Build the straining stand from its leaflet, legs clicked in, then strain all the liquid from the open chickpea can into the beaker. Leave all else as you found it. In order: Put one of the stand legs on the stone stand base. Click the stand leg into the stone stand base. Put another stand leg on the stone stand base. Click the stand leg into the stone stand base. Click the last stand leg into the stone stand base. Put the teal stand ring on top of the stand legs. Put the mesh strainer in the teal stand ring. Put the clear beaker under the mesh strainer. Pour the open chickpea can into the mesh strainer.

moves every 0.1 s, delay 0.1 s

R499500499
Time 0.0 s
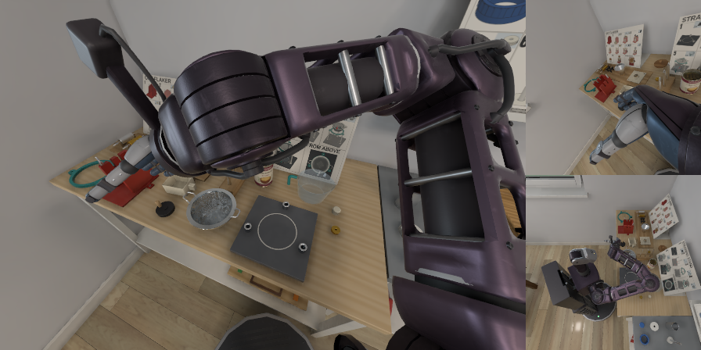C545 R454542291416548474490533594080t513490603i518589604m503590605r489590602l476588586e554519307 E492545

hold
Ri501500500r500491501l500498501
Rm501500500r500464495l502480506
Ri502500500m502500500r502446473l505455497
Rr502457456l506448473
Rr502480463l503468461
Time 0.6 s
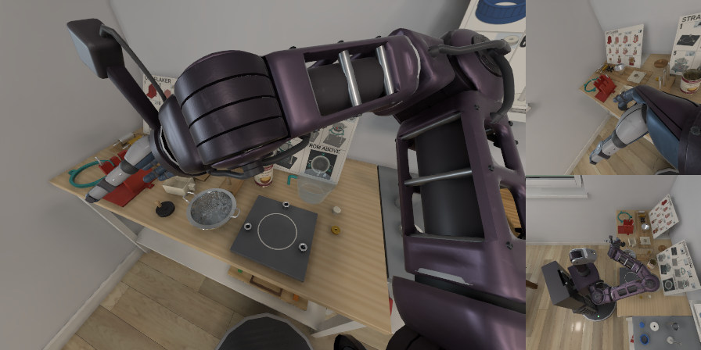C545 R454542291416548474490533594080t513490603i519589604m504590605r489553596l478566591e554519307 E492545

Rl501489471
Rl500500486
Rr500500496l501500495
R499498499
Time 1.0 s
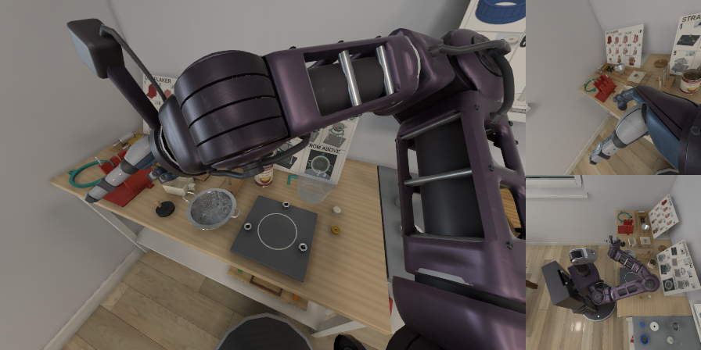C545 R454542291416548474490533594080t513489603i520589604m505590605r491533559l482532553e554519307 E492545

R499492499r500501497e500492500
R499483499r500500499e500483500
R499475499r500500499e500476500
R499470499e500473499
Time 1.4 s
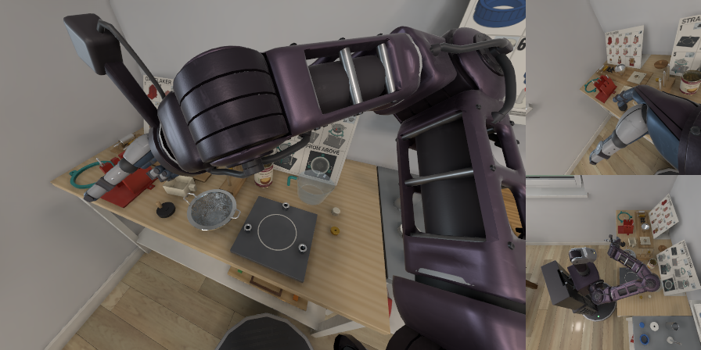C545 R454541291416548474490533594080t513489603i520589604m505590605r491534556l482532551e554519306 E492545

R499471499e500473499
R499473500e500473499
R498475499e500475500
R498476499e500476500
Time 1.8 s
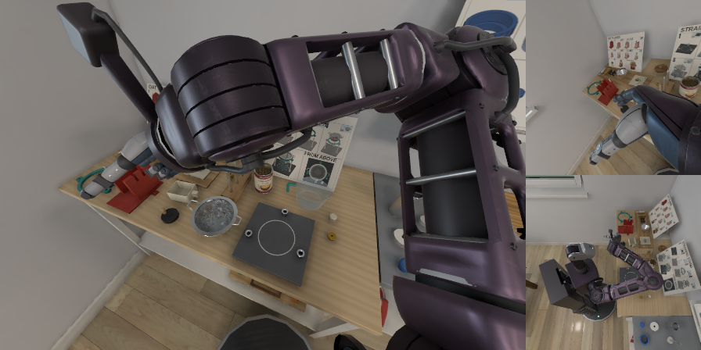C545 R455540291416548474490533594080t513489603i520589604m505590605r492533556l482532550e555518306 E492545

R499477499e500477500
R499478499e500477501
R499482499e499478502
R499489499
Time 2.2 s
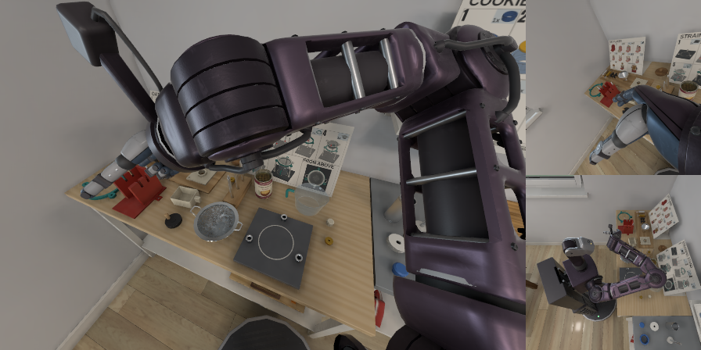C545 R454540291416548474490533594080t513489603i520589604m505590605r492533556l482532550e555518306 E492545

hold
hold
hold
hold
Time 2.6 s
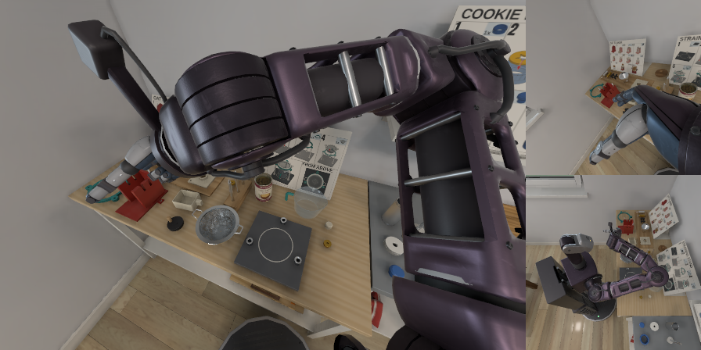C545 R455542291416548474490533594080t513489603i520589604m505590605r492533556l482532550e554519307 E492545

R498500499
B501503500
B502509499
B503518499
B505527498
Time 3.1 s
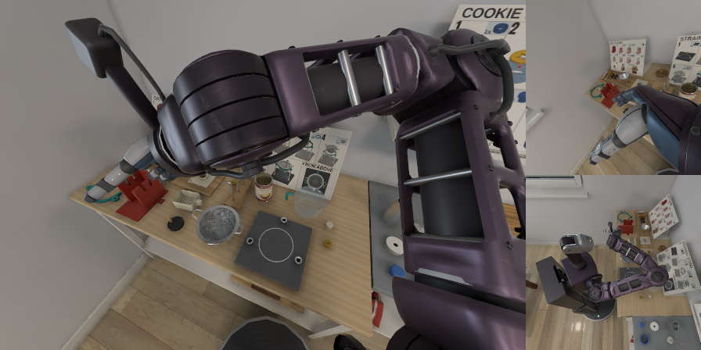C545 R454541291416547474490533594080t513489603i520589604m505590605r492533556l482532550e553519307 E492545

B507536498
B509544497
B510552496
R498500500 B511557496
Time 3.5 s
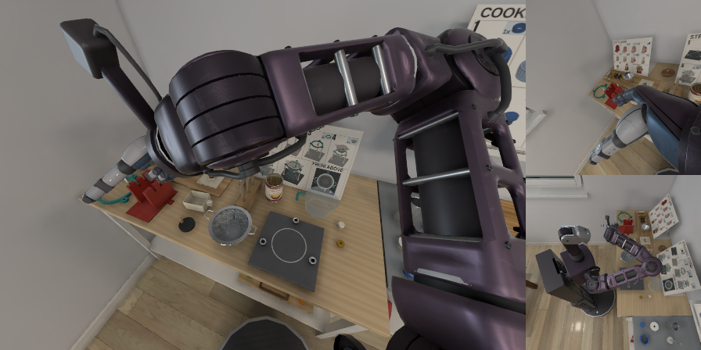C545 R454541291416548474490533594080t513489603i520589604m505590605r492533556l482532550e553519307 E492545

B512563495
B513567495
B514570495
B514573495
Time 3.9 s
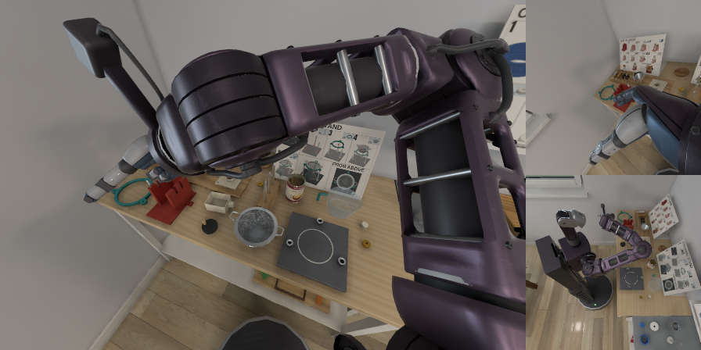C545 R454541291416548474490533594080t513489603i520589604m505590605r492533556l482532550e554519307 E492545

B514573495
B514574495
B514572495
B513569495
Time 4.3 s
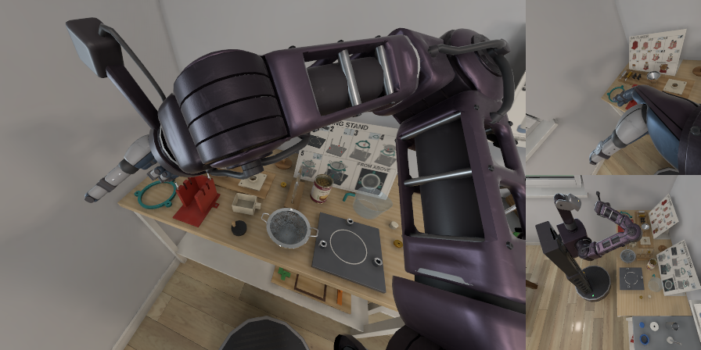C545 R454541291416548474490533594080t513489603i520589604m505590605r492533556l482532550e554519307 E492545

B513566495
B512561496
B511555496
B510549496
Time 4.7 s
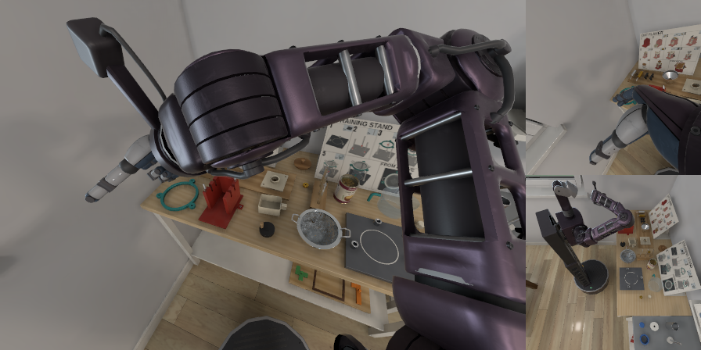C545 R455542291416548474490533594080t513489603i520589604m505590605r492533556l482532550e555519307 E492545

B508541497
B506532498
B504524499
B503516499
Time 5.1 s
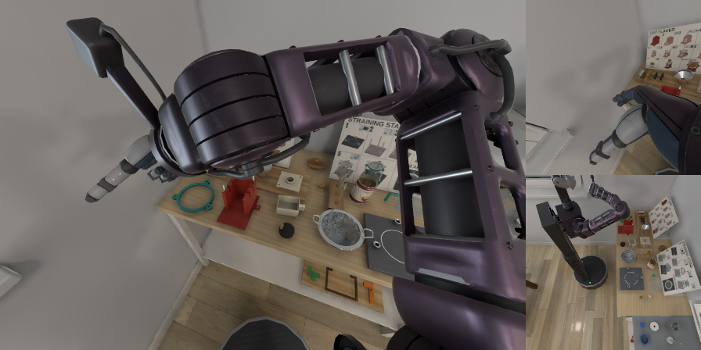C545 R455542291416548474490533594080t513489603i520589604m505590605r492533556l482532550e555519306 E492545

hold
hold
hold
hold
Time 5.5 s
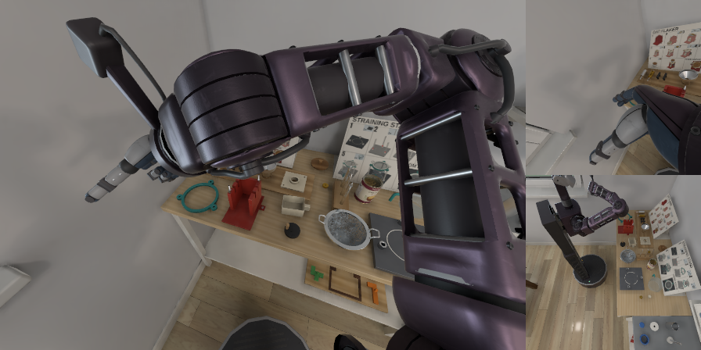C545 R455542291416548474490533594080t513489603i520589604m505590605r492533556l482532550e555519307 E492545

hold
hold
hold
hold
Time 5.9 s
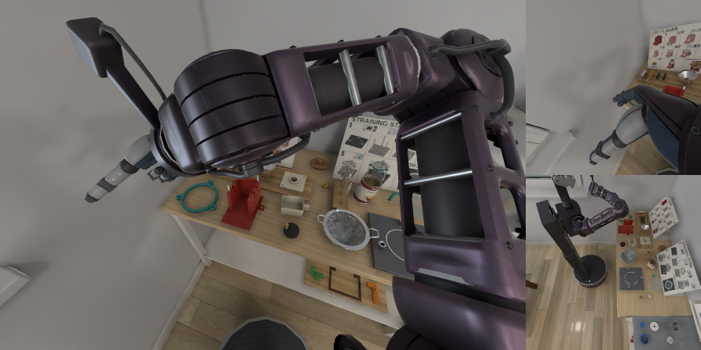C545 R454541291416548474490533594080t513489603i520589604m505590605r492533556l482532550e554519307 E492545

hold
E492498
E472494
E449490
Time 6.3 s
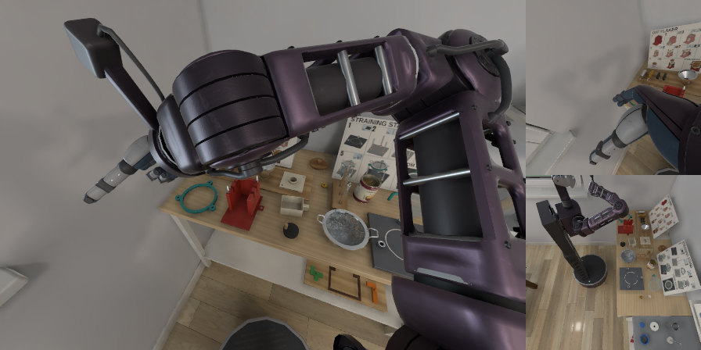C545 R454541290416548473489533594080t513489603i520589604m505590605r492533556l482532550e553519307 E491545

E438488
E449490
hold
hold
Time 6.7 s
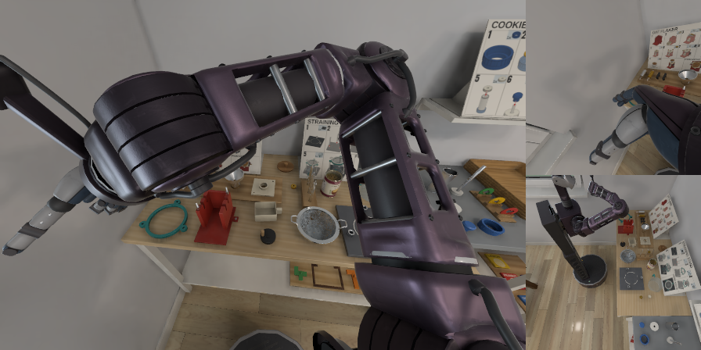C543 R441542278424548455468533589080t513489603i520589604m505590605r492533556l482532550e535520317 E478542

hold
hold
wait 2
R502505508496498500500t500502501i500498501m500498500
R506511518492496501500t500512501i500485501m500488500
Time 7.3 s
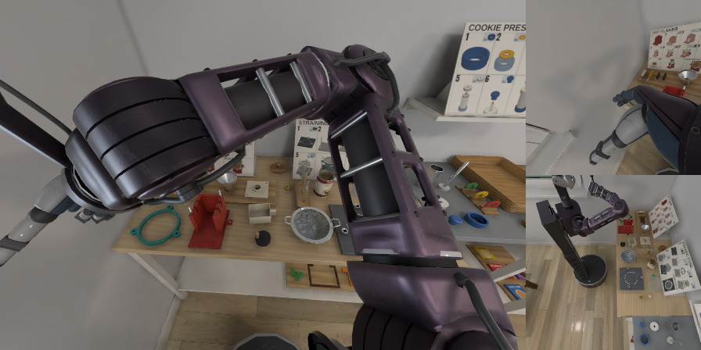C542 R440543276426548453466533588080t513489603i520589604m505590605r492533556l482532550e532520317 E477542

R513520533487494503500i500486501
R519526541484494506500t500513500i500489500m500488500
R525531546483495510500t500511500i500491499m500488500
R528533546484497513500t500514500i500489500m500488500
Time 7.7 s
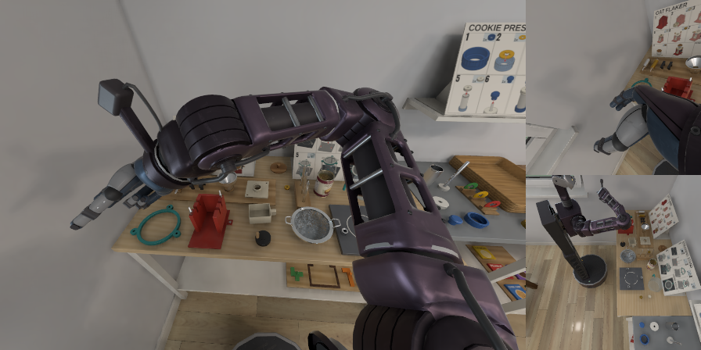C542 R445550288427535441458546578059t513503604i520574606m505576605r492533556l482532550e544535322 E477542

R531535545487500515500t500507500i500489500m500488500e562555488
R533534543489504516500t500505500i500495500m500495500e559544480
R536534540492508515500t500503500i500497500m500496500e554534474
R537534539494511515500t500503500m500498500
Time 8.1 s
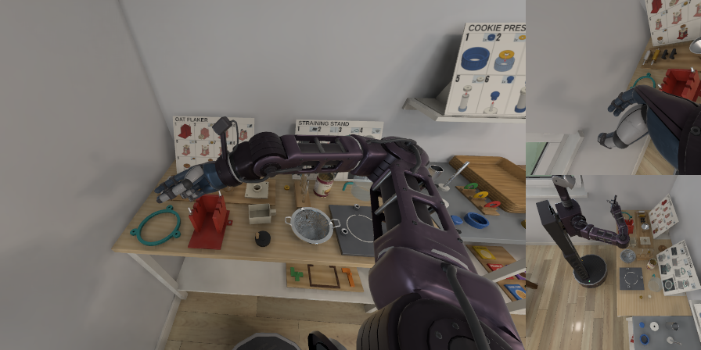C542 R457561305422510438449549571037t513513605i520563605m505564605r492533556l482532550e566555319 E477542

R539532538497513513500t500500499m500499500
R540533536499515511500t500507499i500496499m500496499r500500499l500501499
R542531535500517508500t499500500i500499500m500499500r500501500
R543531533501518507500t500506499i500497499m500497499r500500499l500500499e530501470
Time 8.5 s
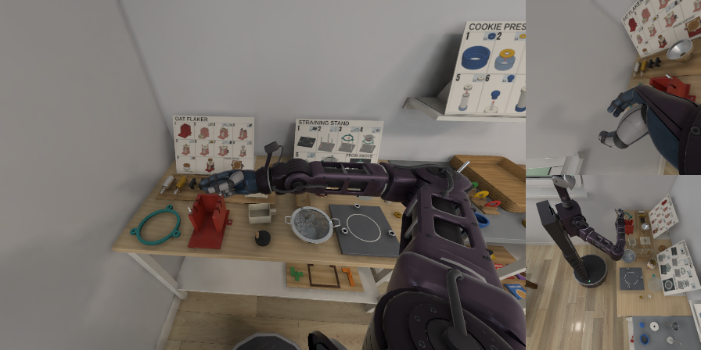C542 R472573320413494452454544577030t513517604i520560605m505561605r492534555l482533550e584564308 E477542

R544530531503519504500t500499500i500502500m500501500r500500501l500500501e527501472
R544530530504520502500e524504472
R546530529505520500500t500498501
R547528527505519499500
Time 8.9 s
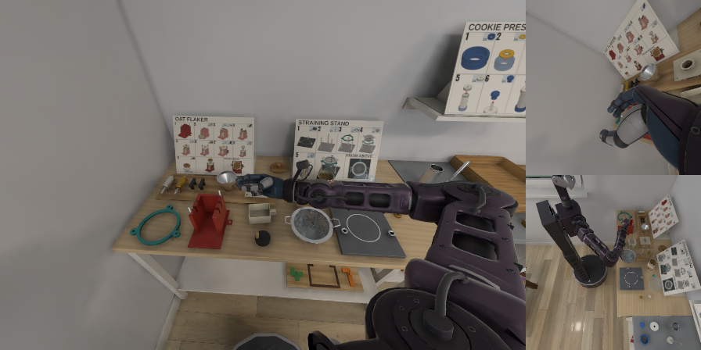C542 R489585333404490475473539588030t513518604i520561605m505561605r492534556l482533550e594566297 E477542

R548527526506519497500
R549526524506519495500
R550526523506519493500
R551526522506518492500
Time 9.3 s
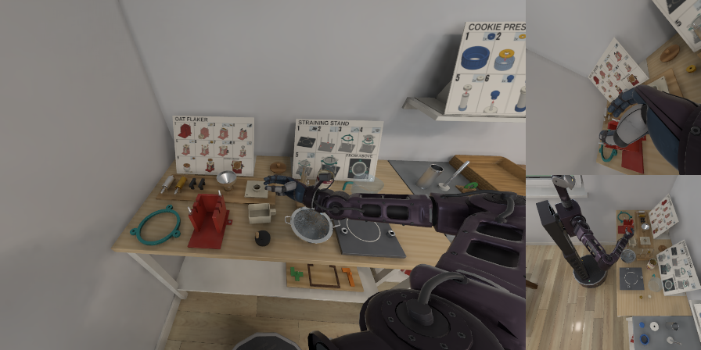C542 R507595344400496499497532595031t513517604i520561605m505561605r492534556l482533551e600564289 E477542

R552524520506518491500
R553523519506517491500
R554521517507517490500
R555520516507517488500
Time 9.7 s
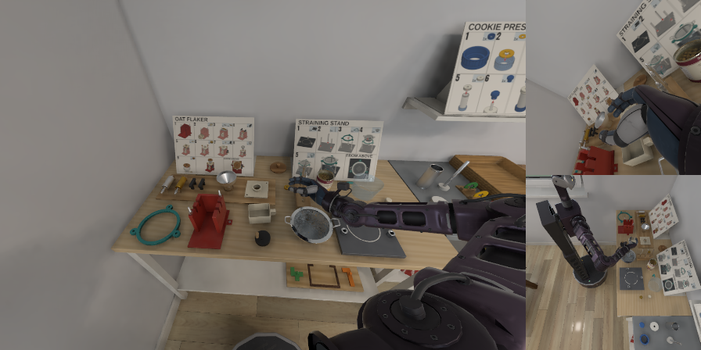C542 R527605352402506521522524595031t513517605i520561605m505561605r492534556l482533551e603561284 E477542

R556519515507517487500
R556518513506516487500
R556519512506515486500
R551522511506514487500
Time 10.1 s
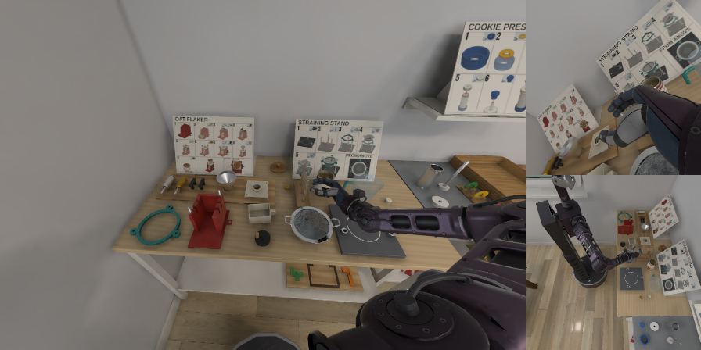C542 R549612358411518542544510589031t513517605i520561605m505561605r492534556l482533551e605558281 E477542

R529530512504510490500
R502537514502506495500
R481532516
R476519516
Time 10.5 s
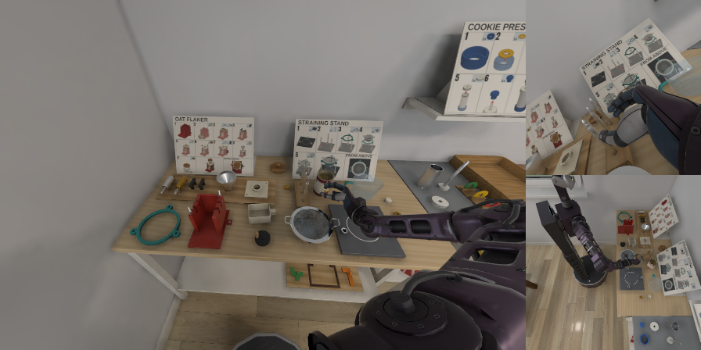C542 R559624364419526553555500584031t513517605i520561605m505561605r492534556l482533551e603563284 E477542

R482506510
hold
hold
hold
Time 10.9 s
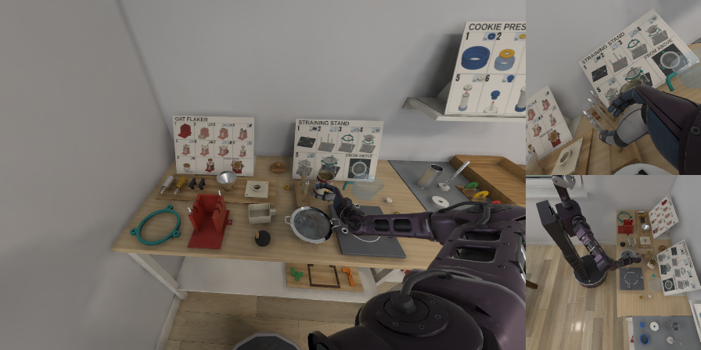C542 R553627367419526553555500583031t513517605i520561605m505561605r492534556l482533551e600569288 E477542

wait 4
R498499500
hold
hold
R499500499
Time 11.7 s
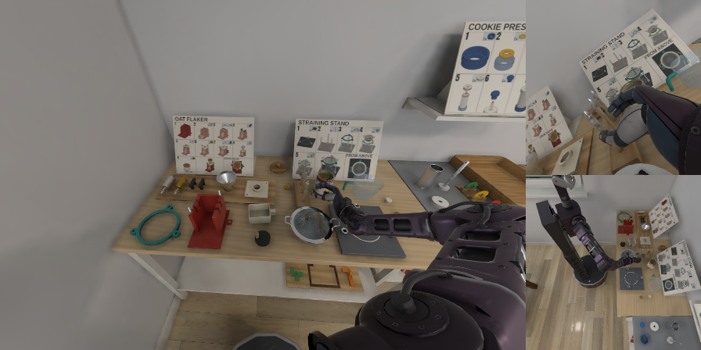C542 R553627367419526553555500583031t513517605i520561605m505561605r492534556l482533551e600569288 E477542

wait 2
R491502505
R484505511t500505500i500496500m500496500
R480506513501500499500
R482505511i500496500m500496500
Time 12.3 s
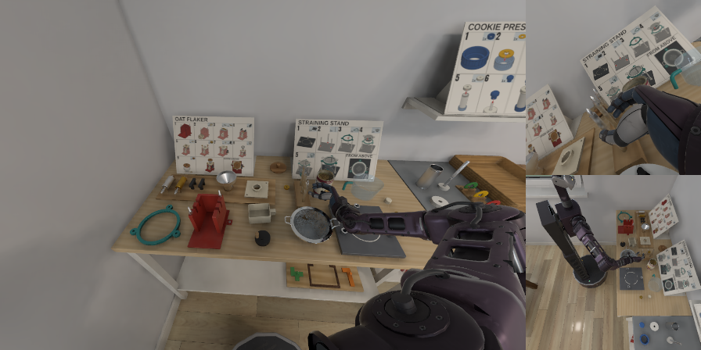C542 R550629370419526553555500584027t513519605i520560605m505559605r492534556l482533551e599571289 E477542

R489502506t500504499i500499500m500499500r500500499l500500499
R495500502t501508498i500497499m500497499r500500498l500500498
Rt500502500i500499500m500499500r500500499l500500499
Rt500505499i500498500m500497499r500500498l501500499
